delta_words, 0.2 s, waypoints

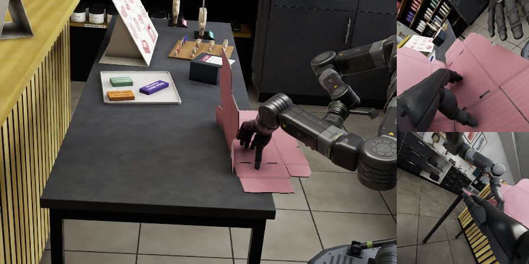R 441 839 1637, -21 89 -40, -46 -45 -76, 30, tips 55 104 75, 27 144 97, 4 153 102, -18 144 97, -40 123 85. L 218 801 1546, -17 99 3, 7 5 -100, 96, tips 15 14 121, 20 -102 125, 3 -106 125, -12 -107 121, -28 -103 103. Base. Camera 1614, 3 43 90, 100 -7 0

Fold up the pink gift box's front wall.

R right 18 down 33 tipnear 3 ccw 3 tipleft 2i500500500r501501500 L right 7 down 20 near 3 tipnear 2 cw 3 tipright 1 close 8t500494502i505511502m500501501r500500500l500498498 B500500500
